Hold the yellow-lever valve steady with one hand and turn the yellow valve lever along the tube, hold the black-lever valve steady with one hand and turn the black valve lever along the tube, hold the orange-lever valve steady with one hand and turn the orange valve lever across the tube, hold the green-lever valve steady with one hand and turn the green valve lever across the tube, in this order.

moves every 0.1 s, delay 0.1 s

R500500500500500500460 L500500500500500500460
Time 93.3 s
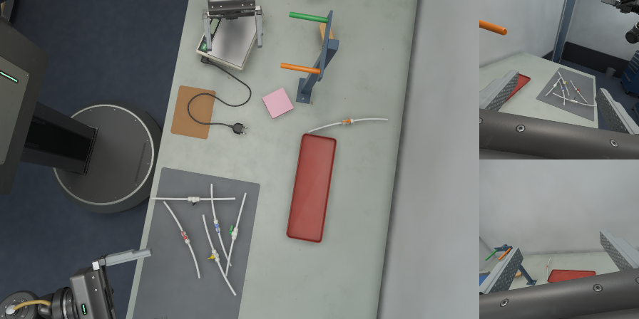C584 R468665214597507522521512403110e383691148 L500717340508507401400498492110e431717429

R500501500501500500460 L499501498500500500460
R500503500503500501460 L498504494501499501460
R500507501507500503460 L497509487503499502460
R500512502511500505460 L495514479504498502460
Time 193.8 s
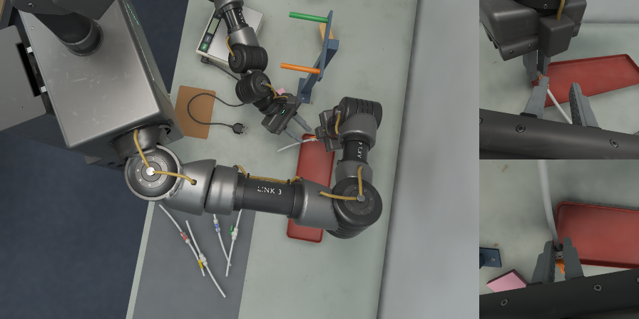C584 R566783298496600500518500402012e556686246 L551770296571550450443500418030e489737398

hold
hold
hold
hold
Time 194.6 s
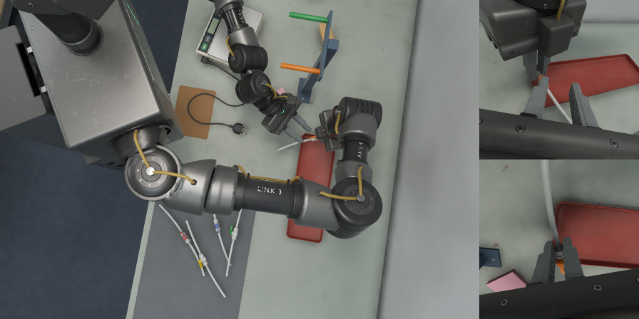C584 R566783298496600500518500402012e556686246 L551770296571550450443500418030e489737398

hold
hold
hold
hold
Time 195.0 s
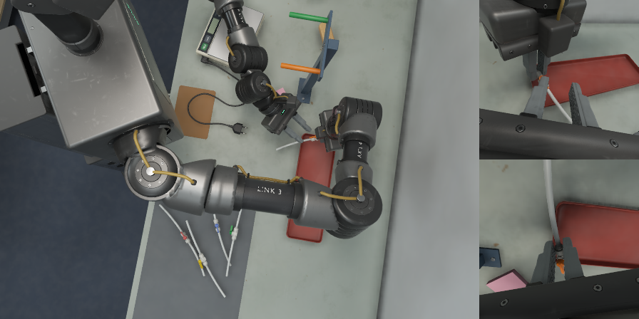C584 R566783298496600500518500402012e556686246 L551770296571550450443500418030e489737398

hold
hold
hold
hold
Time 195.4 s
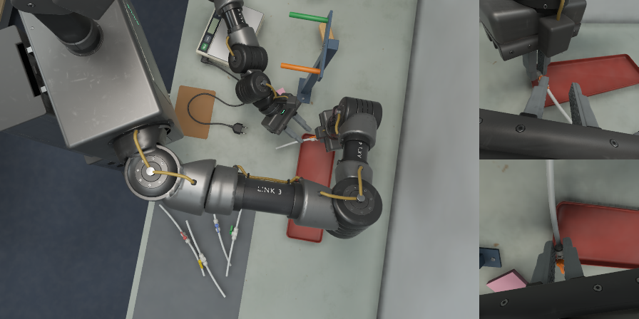C584 R566783298496600500518500402012e556686246 L551770296571550450443500418030e489737398

hold
hold
hold
hold
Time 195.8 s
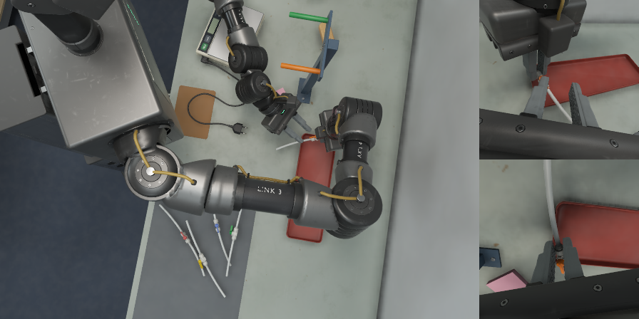C584 R566783298496600500518500402012e556686246 L551770296571550450443500418030e489737398

hold
hold
hold
hold
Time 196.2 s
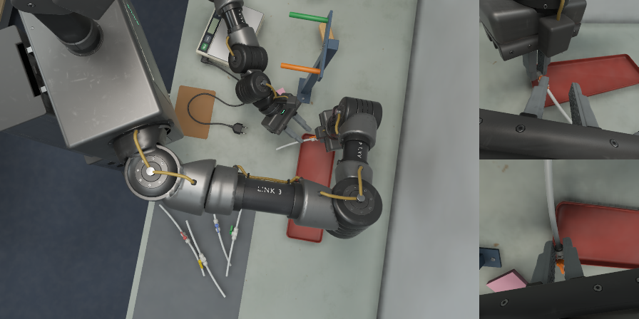C584 R566783298496600500518500402012e556686246 L551770296571550450443500418030e489737398

hold
hold
hold
hold
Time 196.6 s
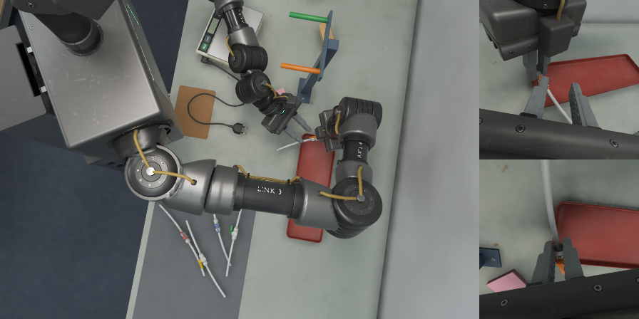C584 R566783298496600500518500402012e556686246 L551770296571550450443500418030e489737398

hold
hold
hold
hold
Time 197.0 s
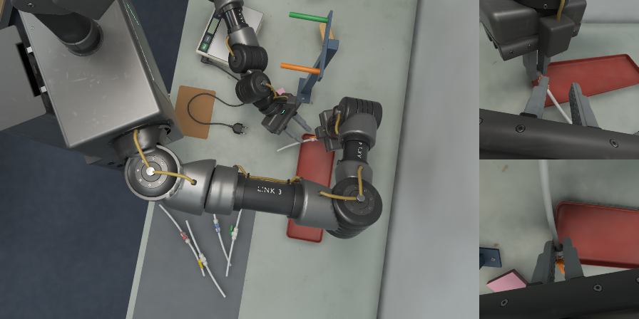C584 R566783298496600500518500402012e556686246 L551770296571550450443500418030e489737398

hold
hold
hold
hold
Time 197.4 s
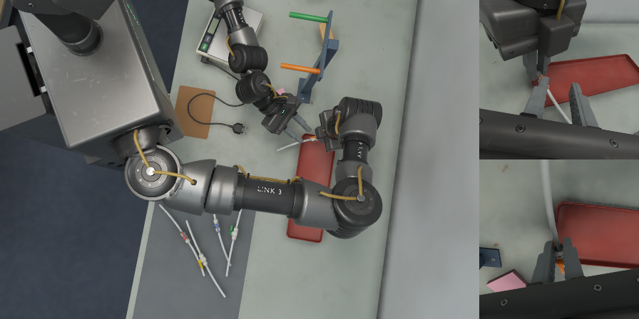C584 R566783298496600500518500402012e556686246 L551770296571550450443500418030e489737398

hold
hold
hold
hold
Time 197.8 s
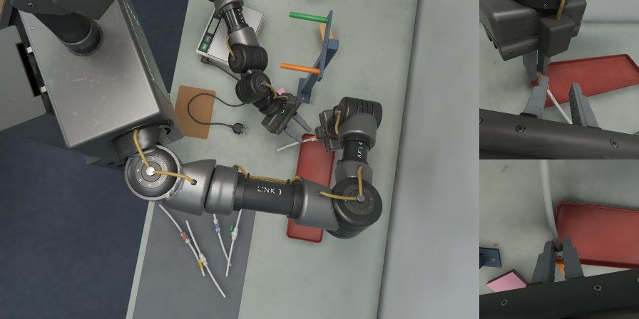C584 R566783298496600500518500402012e556686246 L551770296571550450443500418030e489737398

hold
hold
hold
hold
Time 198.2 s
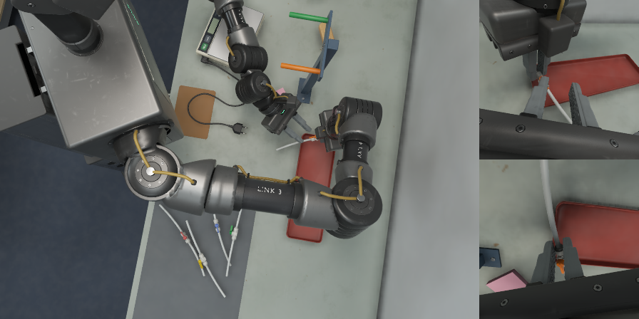C584 R566783298496600500518500402012e556686246 L551770296571550450443500418030e489737398

hold
hold
hold
hold
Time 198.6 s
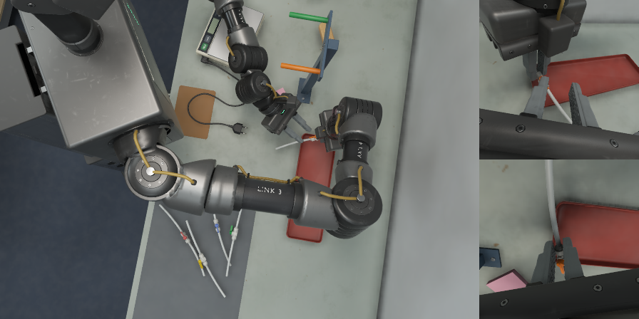C584 R566783298496600500518500402012e556686246 L551770296571550450443500418030e489737398

hold
hold
hold
hold
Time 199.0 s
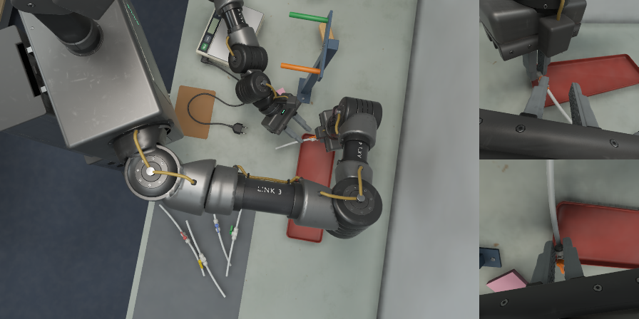C584 R566783298496600500518500402012e556686246 L551770296571550450443500418030e489737398

hold
hold
hold
hold
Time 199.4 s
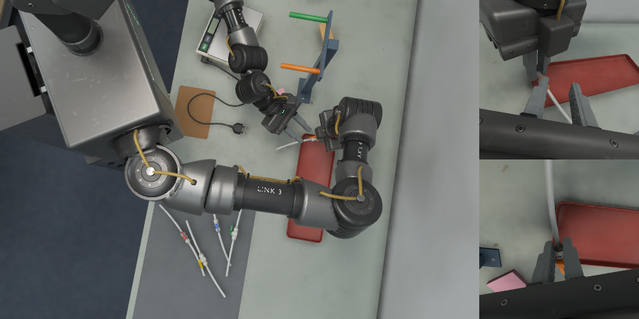C584 R566783298496600500518500402012e556686246 L551770296571550450443500418030e489737398

hold
hold
hold
hold
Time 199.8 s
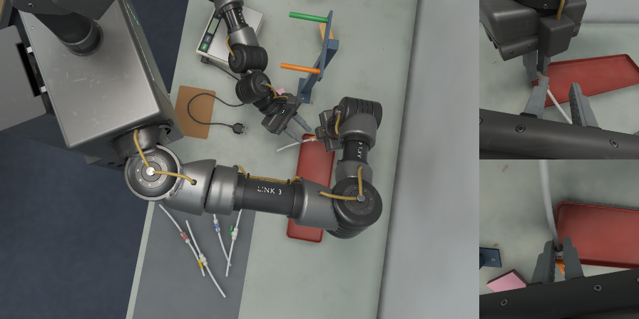C584 R566783298496600500518500402012e556686246 L551770296571550450443500418030e489737398

hold
hold
L501506499499500500470
L502513498
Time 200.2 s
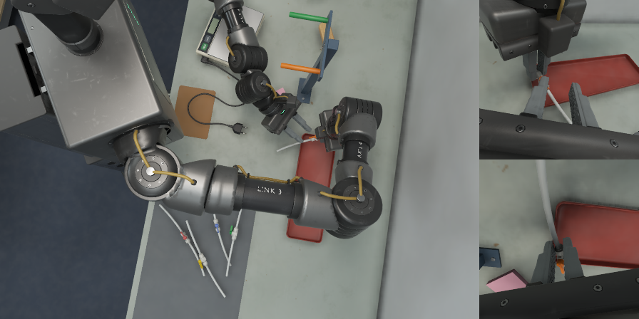C584 R566783298496600500518500402012e556686246 L551770296571550450443500418030e489737398

L504519496498500499500
L506519495
L507518494
L508513494
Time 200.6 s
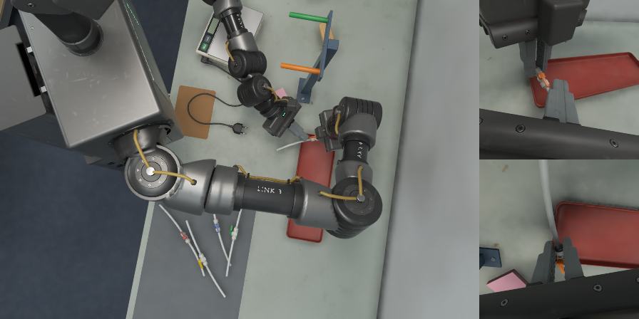C584 R566783298496600500518500402012e556686246 L552776295571548449443499418000e488739396

L506509495
L505506497
L502503500
L500502503
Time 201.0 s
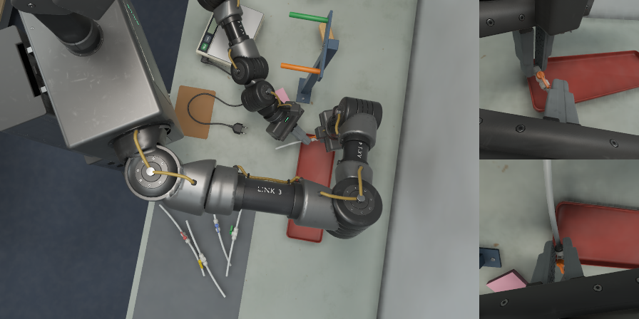C584 R566783298496600500518500402012e556686246 L555781293571548449443499418000e488739392

L499501507
L500501509
L501500511
L503500512
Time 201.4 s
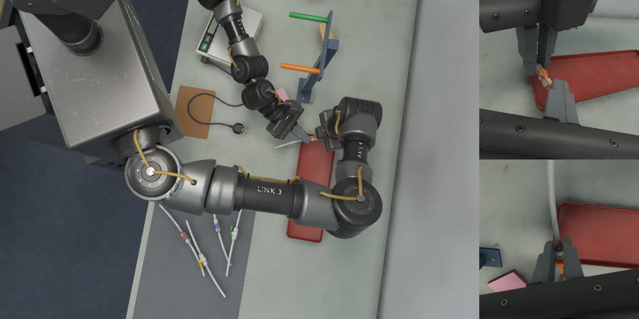C584 R566783298496600500517501402012e556686246 L555781295571548449442499418000e487739394

L505499511
L507499509
L508498507
L509497506
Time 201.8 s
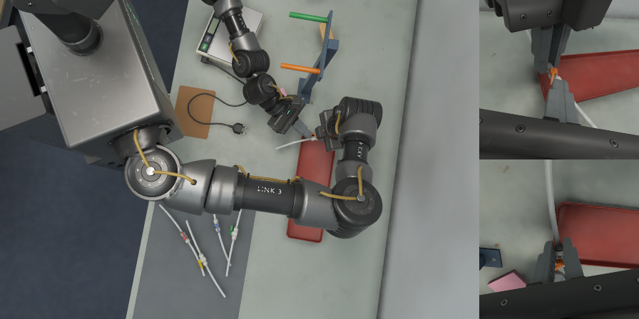C584 R567783298496600500517500401012e556686246 L556781299571548449442499418000e487739397

L509497504
L508498502
L505499501
R499499501500500500500
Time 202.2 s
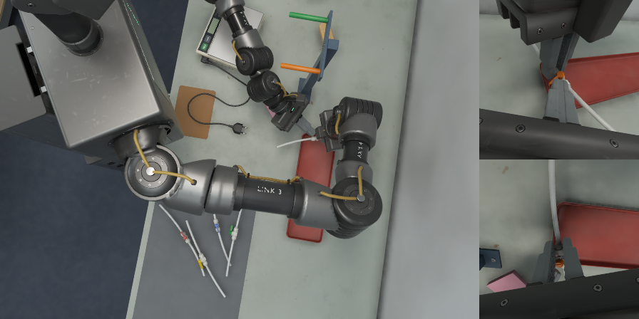C584 R567783298496600500517500401012e556686246 L559780300571548449442499418000e488738397

R499499501
hold
hold
hold
